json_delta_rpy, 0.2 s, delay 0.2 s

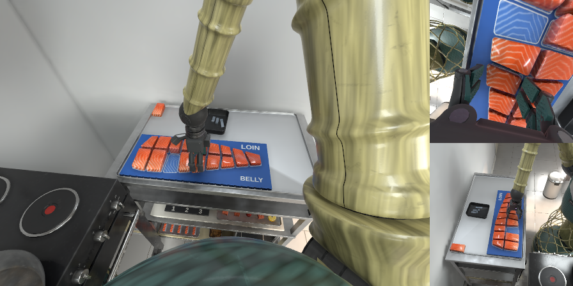R 559 -143 59, 1 0 -100, 89 -47 1, 77. Base. Head -23 46. Camera 125 -32 617, 64 -27 -72, -39 -92 0

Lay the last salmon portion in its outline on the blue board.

{"arm": {"position": {"x": -34.2, "y": 12.8, "z": -3.5}, "rotation": {"roll": 0.4, "pitch": 0.3, "yaw": 4.5}}}
